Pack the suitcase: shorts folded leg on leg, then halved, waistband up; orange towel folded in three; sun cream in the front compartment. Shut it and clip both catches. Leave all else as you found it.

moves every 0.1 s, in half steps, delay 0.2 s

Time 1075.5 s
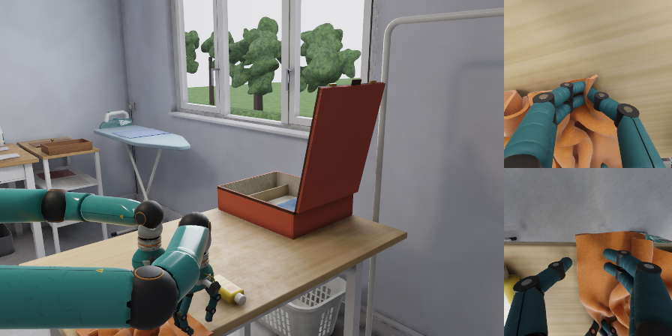C515 R465653465500600499428499431045t500468646i512530647m488531647e457593392 L429657494495600497591506542000t500506646i512490646m488490646e362600522

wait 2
R502506501
R502512501
R502514501499500502500
R502512501
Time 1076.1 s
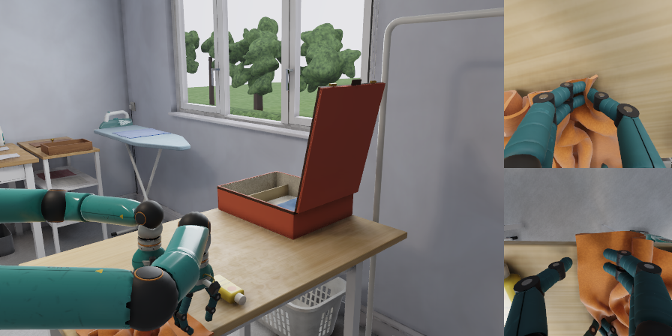C515 R466653465499600499428499431045t500468646i512530647m488531647e457593392 L429657494495600497591506542000t500506646i512490646m488490646e362600522

R502508501
hold
hold
hold
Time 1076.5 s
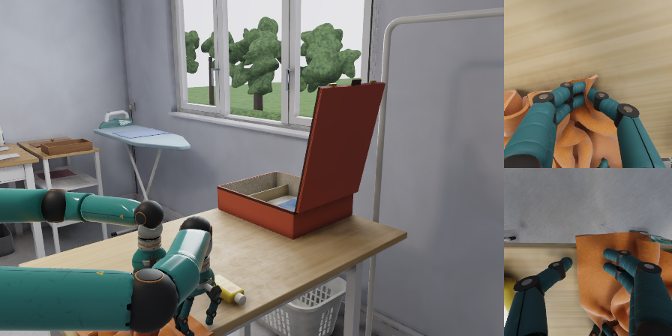C515 R466655465499600499428498431045t500468646i512530647m488531647e457594392 L429657494495600497591506542000t500506646i512490646m488490646e362600522

R500504500
R500506500
R500508500
R502508501
R502508501
R500508500
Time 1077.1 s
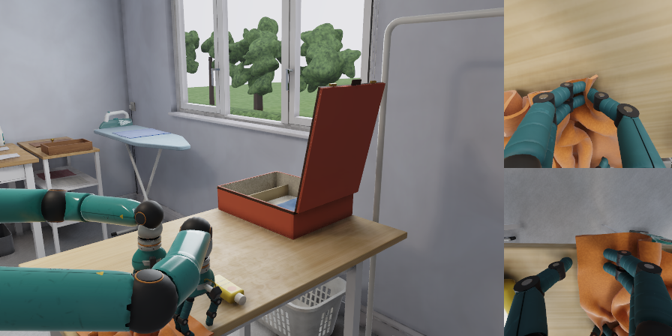C515 R466656465499600499428498431045t500468646i512531647m488531647e457595392 L429657494495600497591506542000t500506646i512490646m488490646e362600522

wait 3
Rt500505500i500495500m500495500
hold
Rt500505500
Rt500505500i500495500m500495500
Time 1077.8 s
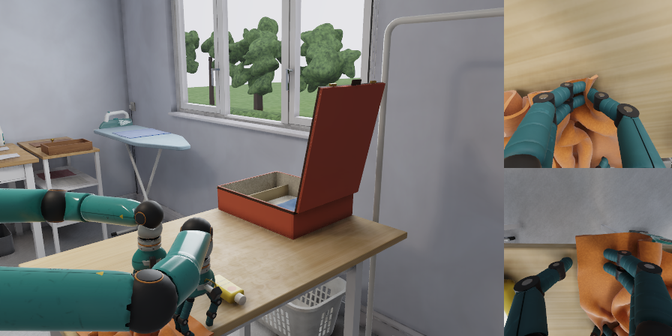C515 R466656465498600499428498431042t500470646i512529646m488530646e457595393 L429657494495600497591506542000t500506646i512490646m488490646e362600522

Rt500505500
Rt500505500i500495500m500495500
Rt500505500
Rt500505500i500496500m500496500
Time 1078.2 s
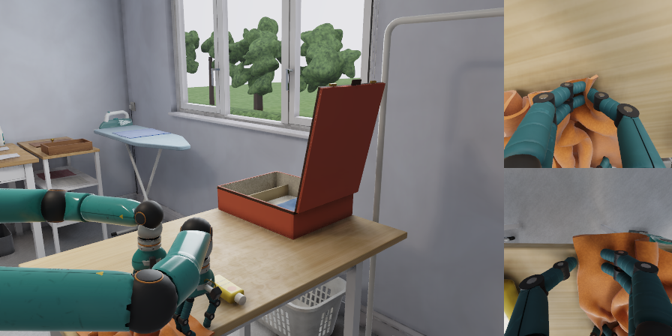C515 R466656465498600499428498431031t500477646i512525646m488526646e457595393 L429657494495600497591506542000t500506646i512490646m488490646e362600522

Rt500505500i500496500m500496500
Rt500505500i500496501
Rt500506500i500496501m500496501
Rt500506499i500495500m500496500
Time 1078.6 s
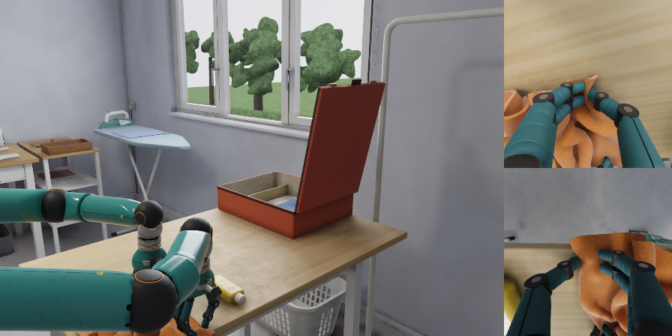C515 R466656465498600499428498431023t500482646i512522646m488524646e457595393 L429657494495600497591506542000t500506646i512490646m488490646e362600522

Rt500506500i500494500m500495500
Rt500505500i500494500m500495500
R502506501t500505500i500494500m500495500
Rt500505500i500494500m500495500
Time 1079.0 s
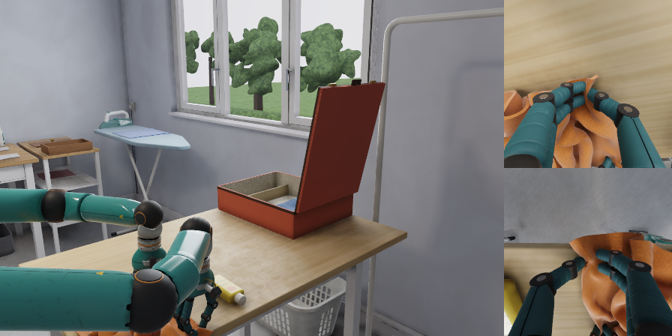C515 R466656465498600499428498431013t500489646i512518647m488521647e457595393 L429657494495600497591506542000t500506646i512490646m488490646e362600522

Rt500505500i500494500m500495500
R503508499t500506500i500494500m500495500
Rt500506499i500496499m500494499
Rt500503499i500498499m500493499
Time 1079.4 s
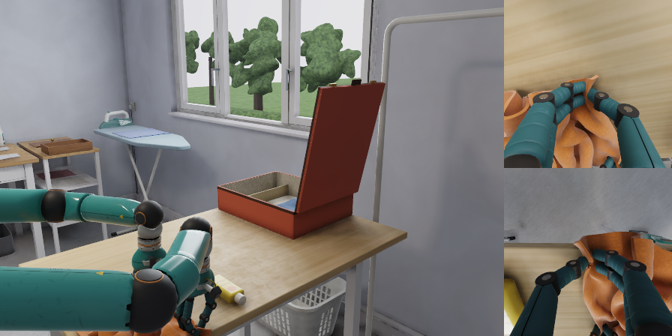C515 R466656465498600499428498431005t500493647i512514648m488518647e457595393 L429657494495600497591506542000t500506646i512490646m488490646e362600522

R502508501
Rm500494500
Rm500494499
Rt500508497i500494498m500495498
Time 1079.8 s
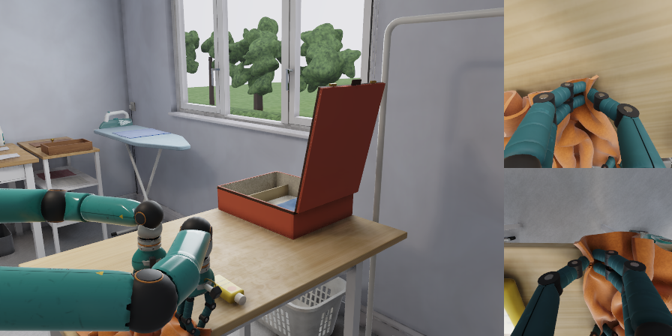C515 R466656465499600499428498431003t500494647i512514647m488514647e457595393 L429657494495600497591506542000t500506646i512490646m488490646e362600522

Rt500518490i500486494m500487494
Rt500527483i500478490m500480490
Rt500528481i500477489m500478490
hold
R501508498
Rm500480491
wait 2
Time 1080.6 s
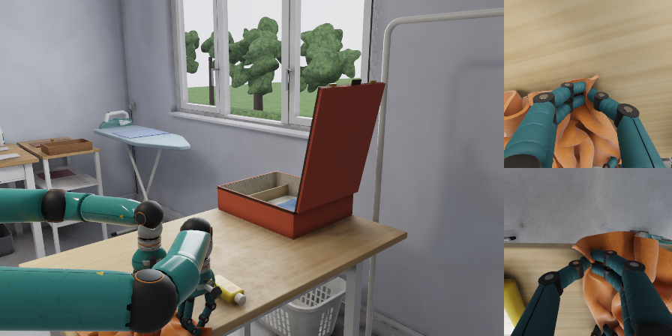C515 R466656465499600499428498431000t500496645i512512646m488512646e457595393 L429657494495600497591506542000t500506646i512491646m488490646e362600522

L500506500
hold
hold
hold
hold
hold
hold
R499510497
hold
R501508498
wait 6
R501502498 L500498504500498500500i500521490
R499494497 L500490507500496500500
R498482499501502498500 L502476513501492498500
R499472502 L500466516502492497500
R499466502501500498500 L499464518502492497500
